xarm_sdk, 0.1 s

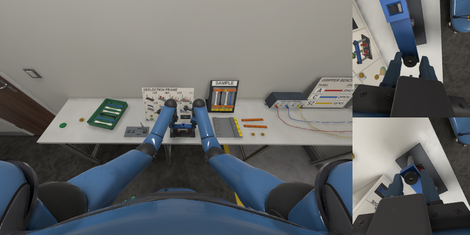R 592 -137 133, 0 0 -100, -91 41 0, 36. L 591 33 133, 0 -1 -100, -92 40 0, 36. Base. Head 0 54. Camera 104 0 897, 59 0 -81, 0 -100 0
right.set_servo_cartesian([592.0, -137.0, 133.0, 179.8, 0.0, -114.0])
right.set_gripper_position(323)
left.set_servo_cartesian([591.5, 33.2, 133.1, -179.8, -0.2, -113.8])
left.set_gripper_position(323)
base.move(0.0, 0.0, 0.0)
head.move(0.1, 54.0)

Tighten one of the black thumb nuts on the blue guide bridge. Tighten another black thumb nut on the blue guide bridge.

right.set_servo_cartesian([592.3, -137.0, 132.6, 179.8, 0.0, -88.0])
left.set_servo_cartesian([591.8, 33.1, 133.7, -180.3, -0.3, -88.3])
base.move(0.1, -0.1, 0.0)
